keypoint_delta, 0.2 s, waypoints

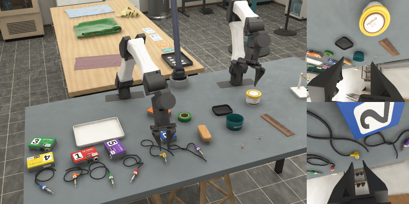R 8 789 982, 10 84 -53, 98 -1 17, 27. L 396 699 1319, -31 83 -46, 82 -1 -57, 75. Camera 831, -2 51 86, 100 4 0

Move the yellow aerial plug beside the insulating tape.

R501527491498501501498501500 L500500500
